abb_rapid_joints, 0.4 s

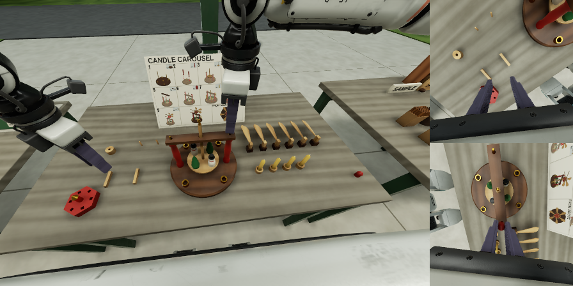R joints 113 26 -99 99 -69 88 -4, 430 -80 213, 0 0 -100, 97 -25 0, 17. L joints 119 67 -114 120 -79 86 21, 381 300 148, 0 0 -100, -49 -87 0, 46. Torso joints 298. Base. Head -6 52. Camera 145 -7 500, 62 -6 -78, -10 -100 0
T_ROB_R: MoveAbsJ [113.3,25.8,-98.8,99.0,-69.2,88.4,-4.4], vmax, fine, tool0;
T_ROB_R: g_MoveTo 17.3;
T_ROB_L: MoveAbsJ [118.6,66.8,-114.5,120.0,-79.3,86.5,21.0], vmax, fine, tool0;
T_ROB_L: g_MoveTo 45.5;
Set_torso [297.7];
Set_base [0.0,0.0,0.0];
Set_head [-5.6,51.6];

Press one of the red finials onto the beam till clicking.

T_ROB_R: MoveAbsJ [112.5,25.8,-99.3,99.2,-70.0,87.7,-4.3], vmax, fine, tool0;
T_ROB_R: g_MoveTo 0.4;
